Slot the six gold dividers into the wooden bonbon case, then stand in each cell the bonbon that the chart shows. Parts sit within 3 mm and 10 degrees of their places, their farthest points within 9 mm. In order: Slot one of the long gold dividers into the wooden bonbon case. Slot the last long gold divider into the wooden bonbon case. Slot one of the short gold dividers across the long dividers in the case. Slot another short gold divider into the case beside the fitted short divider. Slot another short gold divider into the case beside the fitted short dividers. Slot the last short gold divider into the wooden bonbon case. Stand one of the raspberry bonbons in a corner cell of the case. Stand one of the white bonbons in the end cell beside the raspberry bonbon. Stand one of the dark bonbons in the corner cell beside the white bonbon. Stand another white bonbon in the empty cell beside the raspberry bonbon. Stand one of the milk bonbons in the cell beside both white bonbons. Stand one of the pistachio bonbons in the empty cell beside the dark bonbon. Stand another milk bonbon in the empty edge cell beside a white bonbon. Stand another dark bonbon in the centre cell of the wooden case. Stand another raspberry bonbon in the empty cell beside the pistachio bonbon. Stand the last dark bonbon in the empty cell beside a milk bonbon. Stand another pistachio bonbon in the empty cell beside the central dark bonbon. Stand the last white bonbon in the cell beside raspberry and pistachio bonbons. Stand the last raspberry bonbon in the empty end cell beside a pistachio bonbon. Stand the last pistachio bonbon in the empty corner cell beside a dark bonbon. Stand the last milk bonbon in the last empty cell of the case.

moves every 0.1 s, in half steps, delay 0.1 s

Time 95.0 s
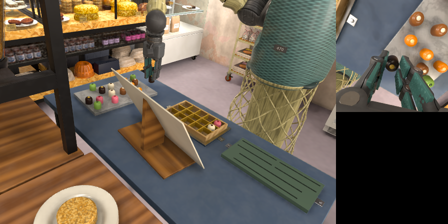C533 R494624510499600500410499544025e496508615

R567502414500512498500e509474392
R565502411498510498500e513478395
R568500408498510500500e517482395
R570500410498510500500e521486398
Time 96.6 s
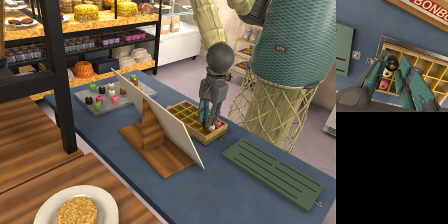C533 R547629439500600500428500569025e518502533

R498506502
hold
hold
R502508502
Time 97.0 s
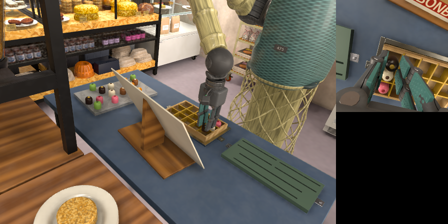C533 R547631439500600499428500569025e518503532

R502516502
R502522502
R500524500e499516490
R500520500e499514492
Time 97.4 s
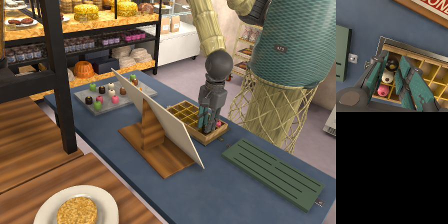C533 R547634439500600499428500569025e519504531

R500514500e499510494
Re500504496
hold
hold
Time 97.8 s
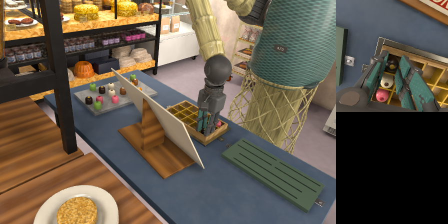C533 R547637439500600499428500569025e518506530

hold
R502500500500500500503
hold
hold
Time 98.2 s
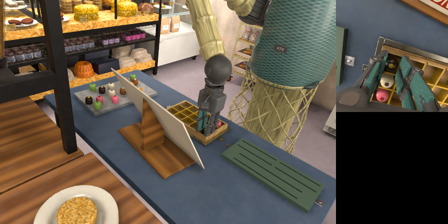C533 R547637439500600499428500569028e519506530

hold
hold
R500500500
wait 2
R500486500
R498470502
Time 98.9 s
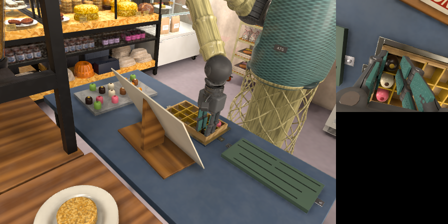C533 R547637439500600499428500569028e519506530

R486452514e490476533
R468446528e480474552
R444460547e470480567
R427486566e460492576
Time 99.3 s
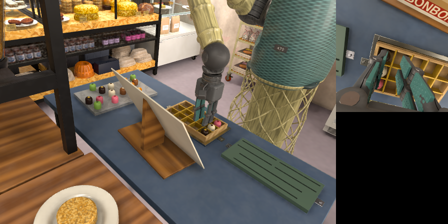C533 R542627443500600499428500569028e517501537

R417500570e458500579
R417500570e460504580
R415500568e464506576
R415498566e466508578
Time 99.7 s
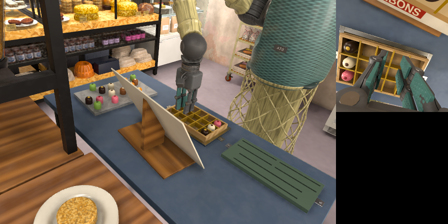C533 R525627458500600499428501569028e508500554

R413500566e468510579
R413500566e470512577
R412500564502502502500e475514573
R412498562e477516574
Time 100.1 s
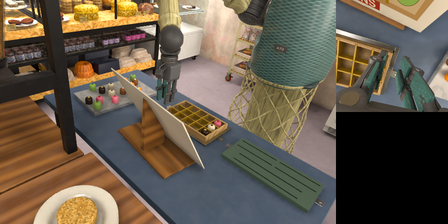C533 R506627473500600499428501569028e501503571

R412498560e479518570
R410498559e482518568
R410500557e484520563
R409500555e487520559
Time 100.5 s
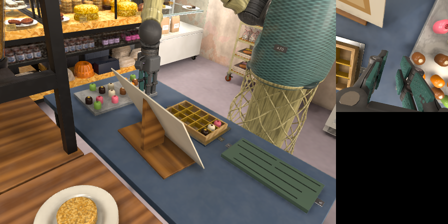C533 R487627486500600499428500570028e496507587

R407498555e489520555
R409500553e490522551
R407500553e490524547
R407500551e491526541
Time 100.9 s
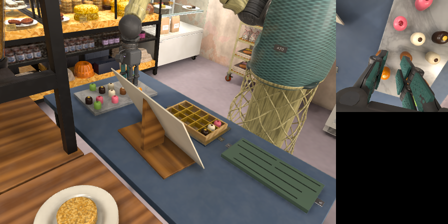C533 R467627498500600500428500570028e493512599

R412502546
R422506541
R448514526
R474520513500500502500
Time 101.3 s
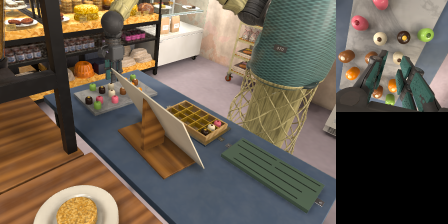C533 R449628508500600500428500570028e491517606

R494514503
R500504500
hold
hold
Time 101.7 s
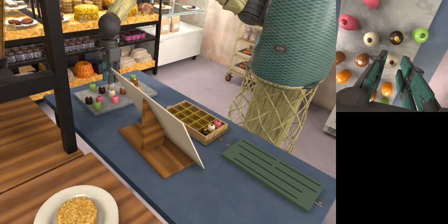C533 R447631509499600500428500570028e491518607

hold
hold
R502498498
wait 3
R500504500500500500504
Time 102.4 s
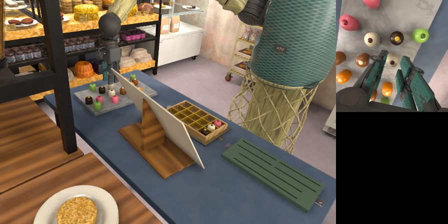C533 R447630508499600500428500570028e491518606

R502512500
R502516498
R502516498
R500516500
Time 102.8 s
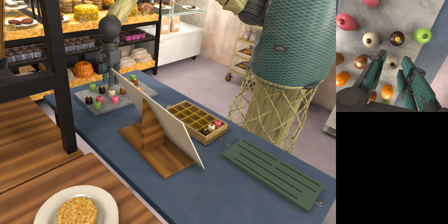C533 R447633508499600500428500570032e491519605

R500514500
hold
hold
hold
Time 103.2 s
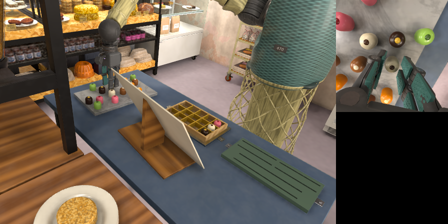C533 R446636508499600500428500570032e490520604

R502498500500500500491
R502500500e497508506
Re499504506
hold
hold
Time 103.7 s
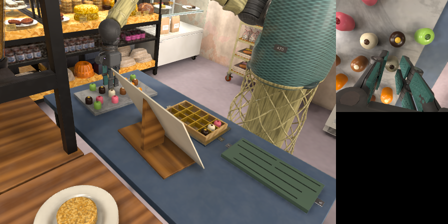C533 R447635508499600500428500570026e490521605

R502500500500500500497
hold
hold
R502486498
R502468498
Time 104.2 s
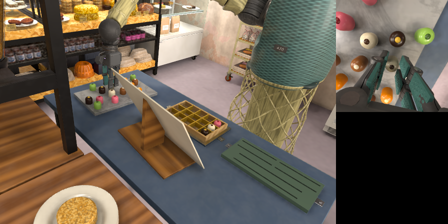C533 R447635509499600499428500570025e490520605

R504448497
R515438494e508478515
R547452480e509476505
R581476466e509474489
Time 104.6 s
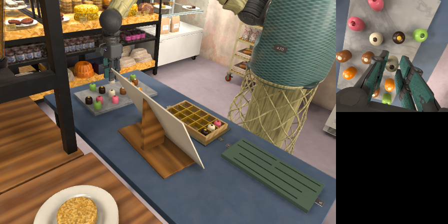C533 R449625507499600499429500570025e492517608

R600492458e509472475
R602498454e510470469
R604500454e509474461
R604500456e509476459
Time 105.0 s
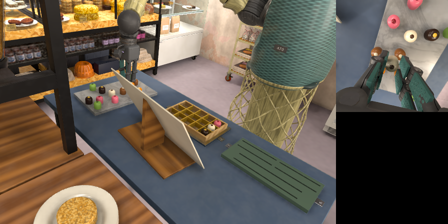C533 R470623498499600499428500570025e494510603

R604500456e512476455
R602500456e514474449
R602500454e515478445
R604500454e515478441
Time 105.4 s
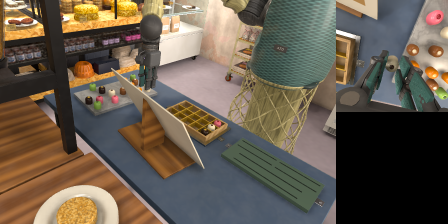C533 R492624489499600499428500570025e496505593

R604502456e518480438
R604500454e520478434
R602500456e524478432
R604500456e527480429
